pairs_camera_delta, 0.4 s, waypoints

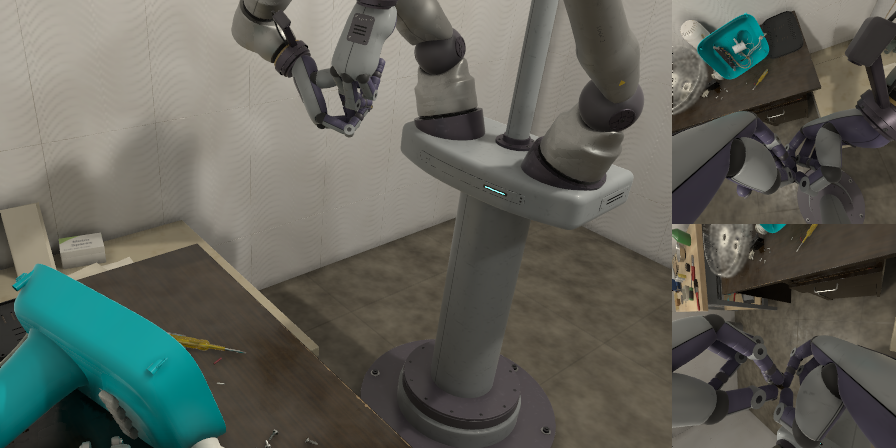R 65 -189 1040, 99 14 -6, -14 99 -3, 0, tips 18 42 113, 24 57 115, 5 32 81, -11 28 72. L 43 -206 1011, 21 46 86, 48 -82 32, 1, tips 16 -42 137, 23 -59 138, 5 -60 138, -11 -28 77. Camera 1340, 5 -87 -49

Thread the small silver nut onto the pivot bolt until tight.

R: position x=+0 y=+0 z=+0 thumb thumb_x=+1 thumb_y=+3 thumb_z=-3 index index_x=+0 index_y=-2 index_z=-1 middle middle_x=+0 middle_y=+0 middle_z=+0 ring ring_x=+0 ring_y=+0 ring_z=+0 | L: position x=+2 y=-1 z=+0 rotation rx=+10.3 ry=+22.1 rz=+41.2 grip=-1 thumb thumb_x=+1 thumb_y=-8 thumb_z=-2 index index_x=+0 index_y=+5 index_z=-2 middle middle_x=+0 middle_y=+3 middle_z=-2 ring ring_x=+0 ring_y=+0 ring_z=-4
